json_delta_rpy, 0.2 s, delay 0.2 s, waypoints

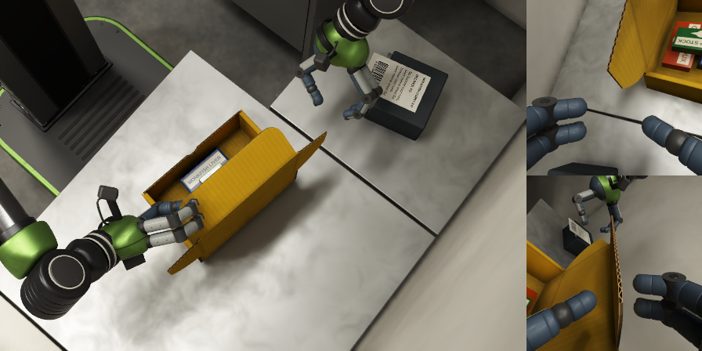R 554 -88 1024, 38 91 -14, 50 -8 86, 30, tips 0 -24 129, 12 24 130, -12 23 130. L 604 184 959, 41 -54 -73, -91 -21 -36, 45, tips 0 32 129, 12 -31 131, -12 -31 131. Base. Camera 764 -189 2030, -16 19 -97, 76 65 1

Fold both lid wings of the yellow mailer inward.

{"right": {"position": {"x": -1.8, "y": -32.4, "z": 2.9}, "rotation": {"roll": 0.0, "pitch": -0.1, "yaw": 0.0}, "grip": 0.36, "thumb": {"thumb_x": 0.0, "thumb_y": -8.0, "thumb_z": 0.0}, "index": {"index_x": 0.0, "index_y": 7.6, "index_z": 0.0}, "middle": {"middle_x": 0.0, "middle_y": 8.0, "middle_z": 0.0}}, "left": {"position": {"x": -0.6, "y": -0.4, "z": 0.5}, "rotation": {"roll": 0.2, "pitch": 0.0, "yaw": 0.2}, "grip": 0.37, "thumb": {"thumb_x": 0.0, "thumb_y": 0.4, "thumb_z": -0.1}, "index": {"index_x": 0.0, "index_y": -0.7, "index_z": -0.2}, "middle": {"middle_x": 0.0, "middle_y": -0.7, "middle_z": -0.2}}, "base": {"forward": -0.4, "left": 0.8, "turn_left": 0.0}}
